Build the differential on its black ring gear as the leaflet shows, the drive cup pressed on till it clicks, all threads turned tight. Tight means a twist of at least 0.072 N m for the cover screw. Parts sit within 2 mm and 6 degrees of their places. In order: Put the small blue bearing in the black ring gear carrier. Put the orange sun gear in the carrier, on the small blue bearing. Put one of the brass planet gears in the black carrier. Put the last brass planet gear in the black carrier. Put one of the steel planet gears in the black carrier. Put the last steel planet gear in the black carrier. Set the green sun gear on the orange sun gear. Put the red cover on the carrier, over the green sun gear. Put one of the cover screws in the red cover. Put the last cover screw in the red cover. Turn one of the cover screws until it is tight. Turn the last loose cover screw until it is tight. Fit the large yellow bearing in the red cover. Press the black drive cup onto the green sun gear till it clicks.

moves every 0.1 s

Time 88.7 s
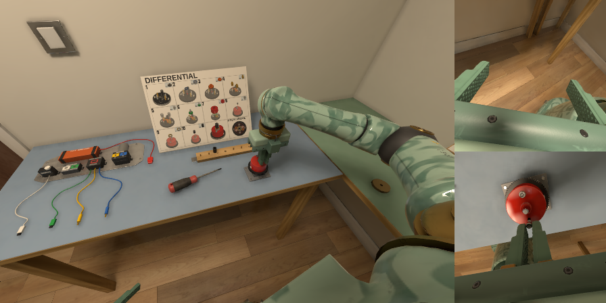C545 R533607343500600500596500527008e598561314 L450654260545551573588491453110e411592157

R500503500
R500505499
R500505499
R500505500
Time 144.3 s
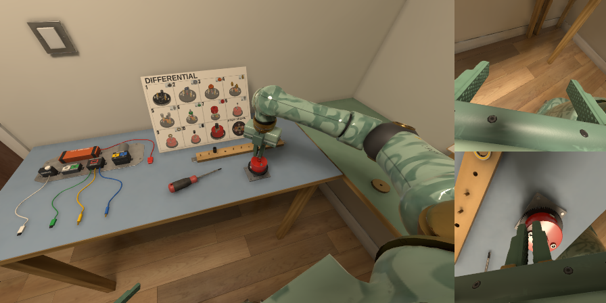C545 R531612355500600500587500451008e592561318 L450654260545551573588491453110e411592158

R498499500501452500500
R497500500501440500500
R496500500501439500500
R497500499500440500500
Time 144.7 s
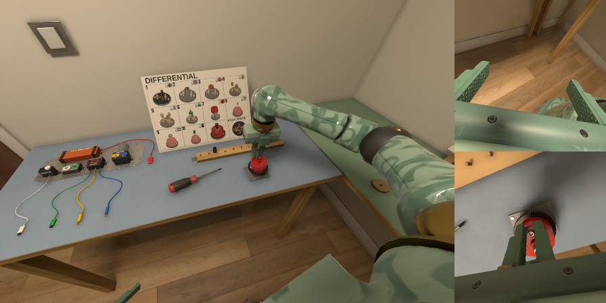C545 R530612355500600500597500526013e591564317 L450654260545551573588491453110e411592157

R497499498500440500500
R498499497501439500500
R499500498501466500493
R501500500500513500500
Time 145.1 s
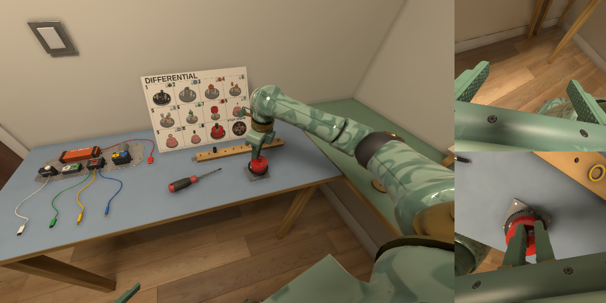C545 R529611355500600500554500584013e590567317 L450654260545551573588491453110e411592158

R502500502500548500500
R503500502499560500500e503494502
R503500501499561500500
R503499500499560500500
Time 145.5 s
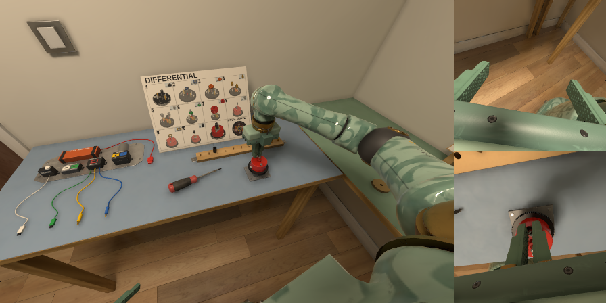C545 R530611355500600500597500523008e591564317 L450654260545551573588491453110e411592157

R503499500500561500500
R503499499500561500500
R503499499500547500500
R501499499500523500500
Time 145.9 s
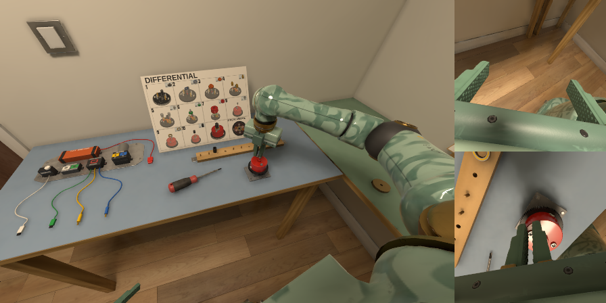C545 R531611355500600501583500444008e593560318 L450654260545551573588491453110e411592157

hold
hold
R499499500500475500505
R498499501500451500500
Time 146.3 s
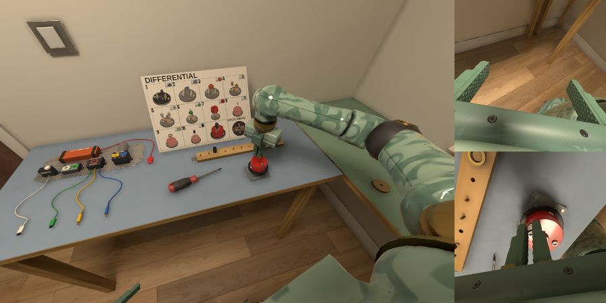C545 R531611355500600501587500451009e593560318 L450654260545551573588491453110e411592157

R497500501500441500500
R497500500500439500500
R497500499501439500500e495511498
R497499498501439500500
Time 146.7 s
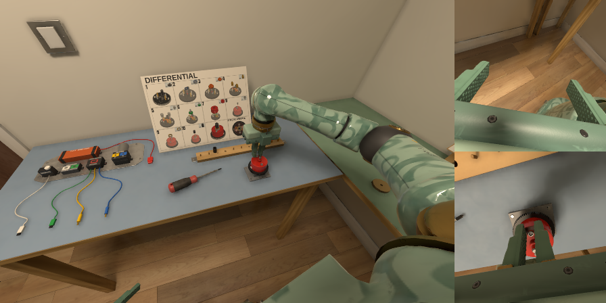C545 R530611355500600500593500536013e591564317 L450654260545551573588491453110e411592157

R497500497501439500500
R498500498501448500494
R500500499501489500500
R502500501500534500500
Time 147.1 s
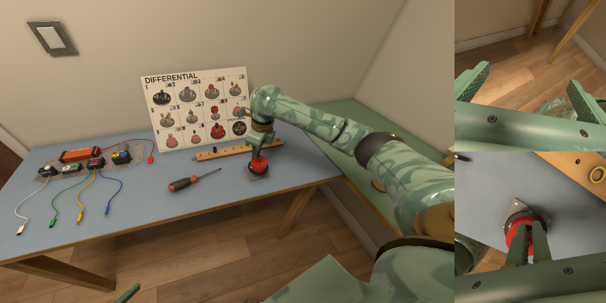C545 R529611355500600500556500583008e590566317 L450654260545551573588491453110e411592157

R503500502499556500500
R503500502499561500497
R503500501499561500500
R503500500500561500500e504494500
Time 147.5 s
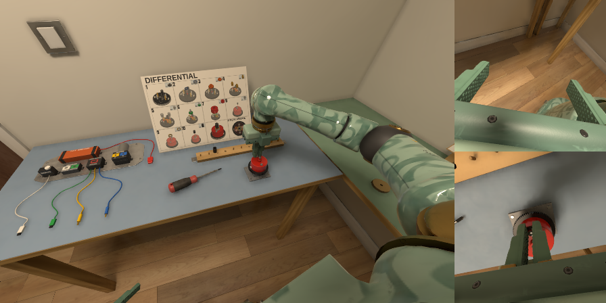C545 R530611356500600500599500512008e591562318 L450654260545551573588491453110e411592157

R503500499500560500500
R503500499499552500505
R501499499500511500500
R498499500500467500500
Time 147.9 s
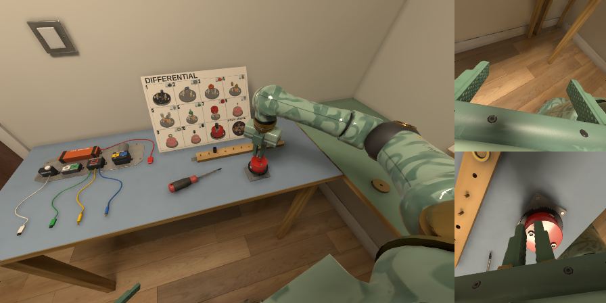C545 R531611355500600500589500454013e593561318 L450654260545551573588491453110e411592157

R497500500500444500500
R497500500501439500500
R497499499501439500500
R497499498501440500500
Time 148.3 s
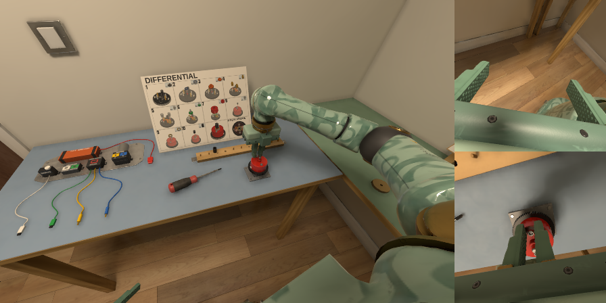C545 R530611355500600500597500526013e591564317 L450654260545551573588491453110e411592157

R497500498501440500500e495512497
R499500498501448500494
R500500500500488500500
R501499501500533500500
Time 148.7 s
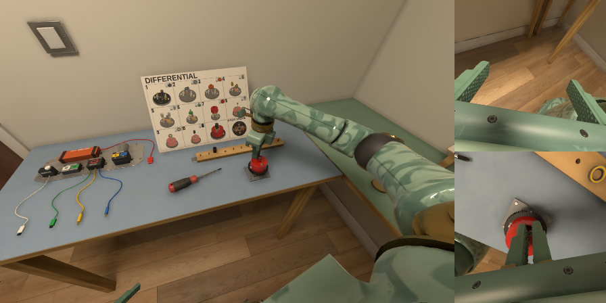C545 R529611355499600500556500583008e590567317 L450654260545551573588491453110e411592158

R502499502499556500500
R503499502499561500497
R504499501499561500504
R504499500500561500500
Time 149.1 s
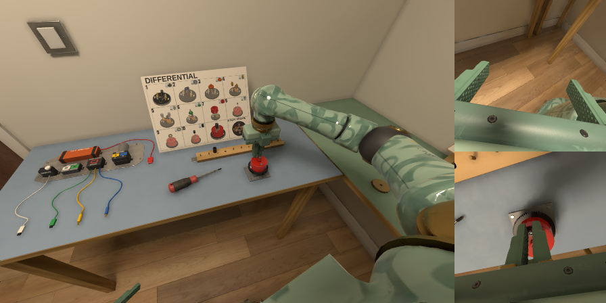C545 R530612355500600500599500512008e591563318 L450654260545551573588491453110e411592157

R503499499500561500500
R503499499500552500510
R501499500500511500505
R499500500500467499500
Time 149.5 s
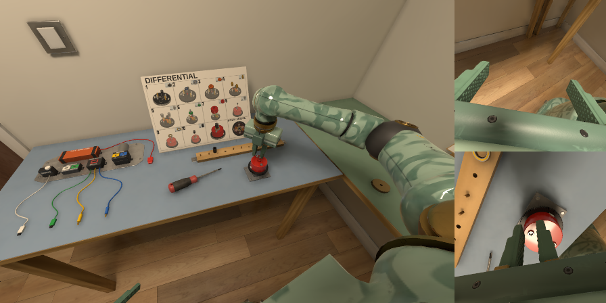C545 R531611355500600501588501453016e593560318 L450654260545551573588491453110e411592158

R497500500500444499500e494511499
R496500500500439500500
R497500499500439500500
R497500498501439500500
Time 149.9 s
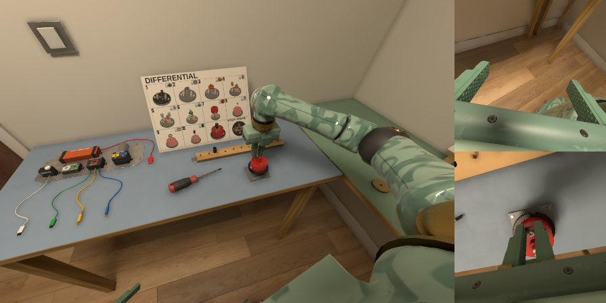C545 R530611355500600500593500536013e591564317 L450654260545551573588491453110e411592157

R498499497501439500500
R498499498501448500493
R500500500500489500500
R501500501500533500500
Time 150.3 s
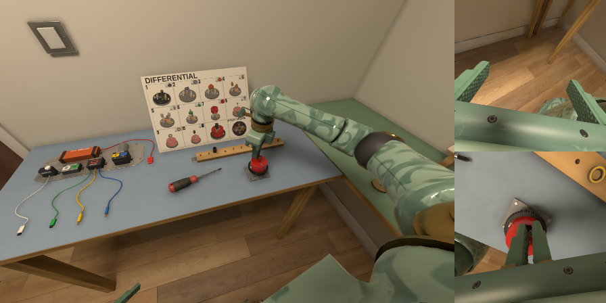C545 R529611355500600500556500583008e590566317 L450654260545551573588491453110e411592158

R502500502499556500500
R503500501499561500500
R504500501500561500500e505494500
R503500500500561500500
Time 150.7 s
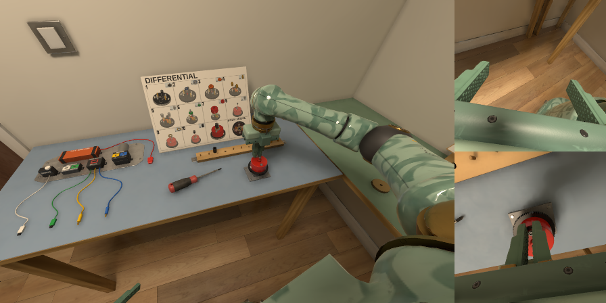C545 R530611355500600500599500512008e591563318 L450654260545551573588491453110e411592158

R503500499500561500500
R503500499499556500500
R502500499499535500500
R501500499500514500500
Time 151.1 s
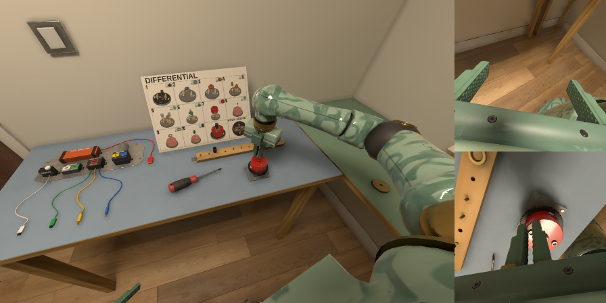C545 R531611355500600500581500441008e593560318 L450654260545551573588491453110e411592158

hold
hold
R499500500500475500505
R498500501500451500500
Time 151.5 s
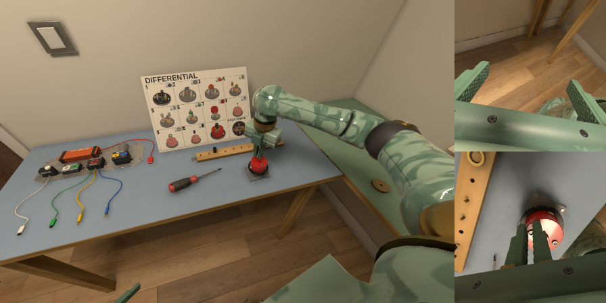C545 R531611355500600500587500450013e593560318 L450654260545551573588491453110e411592157

R497500501501440500500
R496500500501439500500
R497499499501439500500
R497499498500439500500
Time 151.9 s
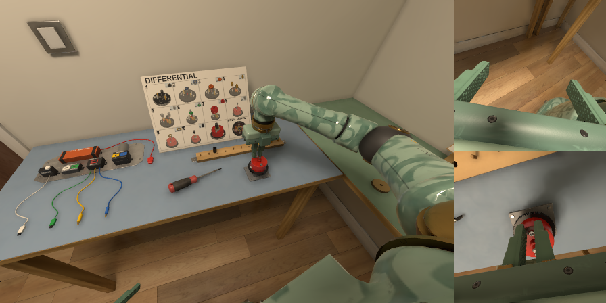C545 R530611355500600500594500535013e591564317 L450654260545551573588491453110e411592157

R497500498501439500500e495512497
R498500498501447500494
R500500499500488500500
R502499501500533500500
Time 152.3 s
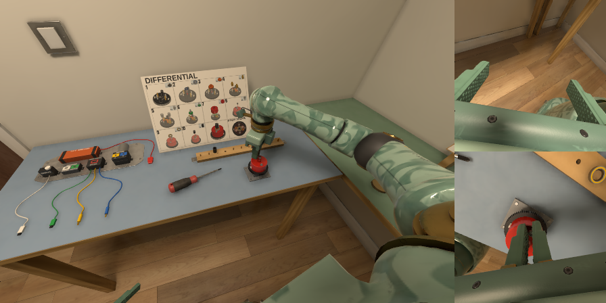C545 R529612355500600500552500585008e589567317 L450654260545551573588491453110e411592158

R503499502500557500500
R503499501499561500500
R503499501499561500497
R503499500499560500504
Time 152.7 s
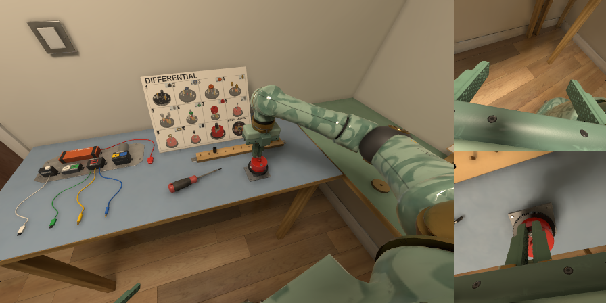C545 R530612356500600500599500512008e591563318 L450654260545551573588491453110e411592158

R503499499500560500500
R503499499500553500510
R501499499500512500505
R498499500500467500500e497508499
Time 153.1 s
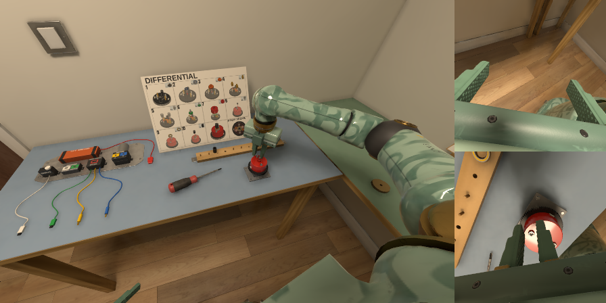C545 R531611355500600500588500453013e593560318 L450654260545551573588491453110e411592158

R497500500500444500500
R497500500500439500500
R497500499501439500500
R497500498501439500500
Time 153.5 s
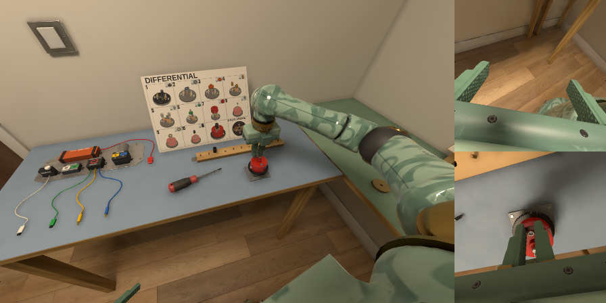C545 R530611355500600500593500536013e591564317 L450654260545551573588491453110e411592157

R497500498501439500500
R498500498501447500494
R500499499500489500500
R502499501499534500500
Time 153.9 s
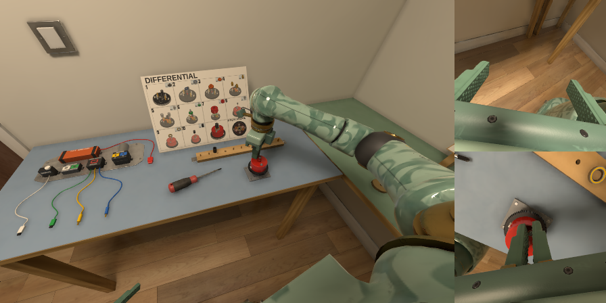C545 R529611355500600500556500583008e590566317 L450654260545551573588491453110e411592157

R503500502499556500500
R503499501500560500497
R503499500500561500500e504494501
R503499500499561500500
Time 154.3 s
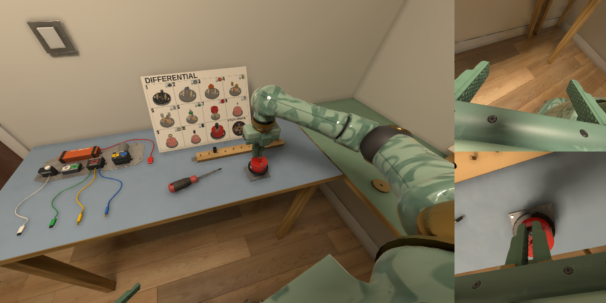C545 R530611355500600500599500512008e591563317 L450654260545551573588491453110e411592157

R503499499499561500500
R503499499500553500505
R501499499500511500500
R499499500500466500500
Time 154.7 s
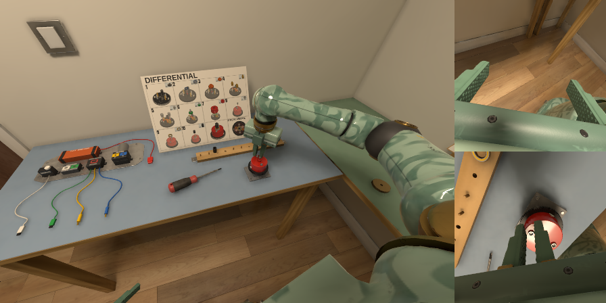C545 R531611355500600500589500453013e593560318 L450654260545551573588491453110e411592157

R497500501500444500500
R496500500501439500500
R497500499501439500500
R497500498501440500500
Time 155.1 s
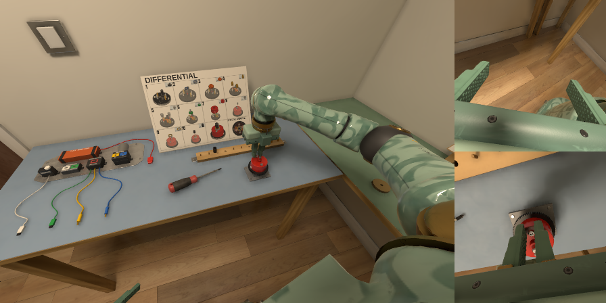C545 R530611355500600500593500536013e591563317 L450654260545551573588491453110e411592157

R498500498501440500500e495512497
R498499498501447500494
R500500499500488500500
R501500501500534500500
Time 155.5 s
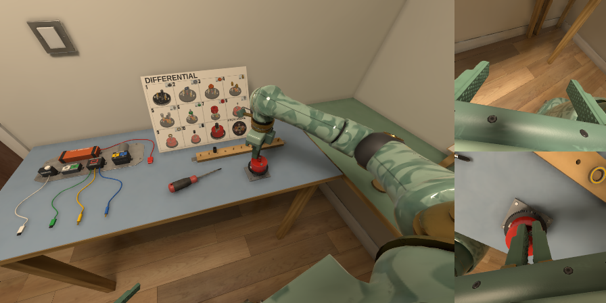C545 R529611355499600500556500583008e590567317 L450654260545551573588491453110e411592157

R503500502499557500500
R503500501499561500497
R504500501499561500504
R504500500500560500500
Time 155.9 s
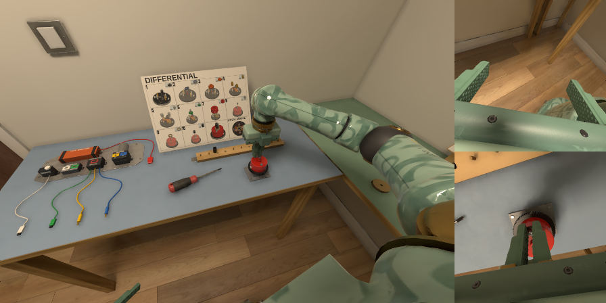C545 R530611355500600500597500523008e591563318 L450654260545551573588491453110e411592157

R503500499499560500500
R503500499499556500500
R502499499499536500500
R501499499500514500500
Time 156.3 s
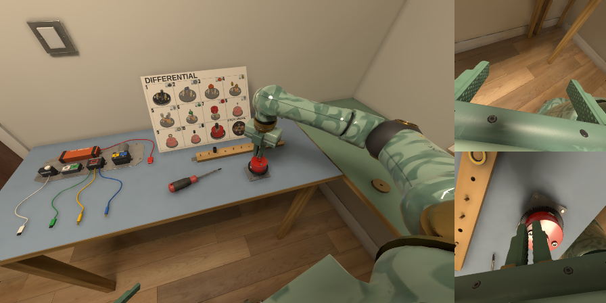C545 R531611355500600500581500442008e593559318 L450654260545551573588491453110e411592157

hold
hold
R499500500500475500510
R498500501500451499505
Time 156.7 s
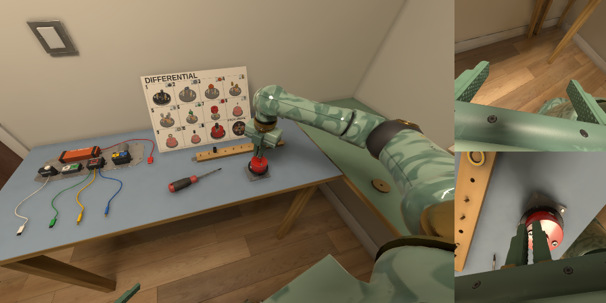C545 R531611355500600500582500443008e593560318 L450654260545551573588491453110e411592157

R497499501501440499500
R496499500501439500500e495512498
R497500499501439500500
R497500498501439500500
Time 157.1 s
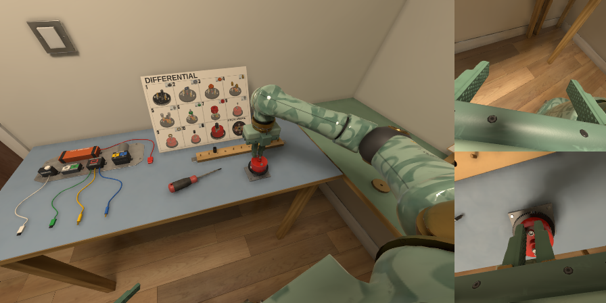C545 R530611355500600500593500536013e591564317 L450654260545551573588491453110e411592157

R497500498501439500500
R498500498500448500493
R500499499500489500500
R501500501500533500500
